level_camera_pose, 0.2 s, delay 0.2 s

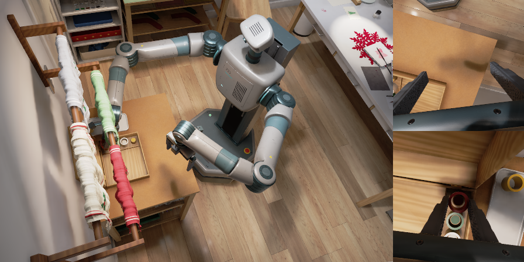R -290 1371 629, -25 97 -9, -33 0 94, 40. L 77 1237 510, 0 100 0, 68 0 -73, 128. Base. Camera 1448, 11 88 46, 99 -13 0
R428843407475597491467500594040 L519809377500600500568500427128 B500500500

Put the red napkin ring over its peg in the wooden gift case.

R428847407475597491467500594035
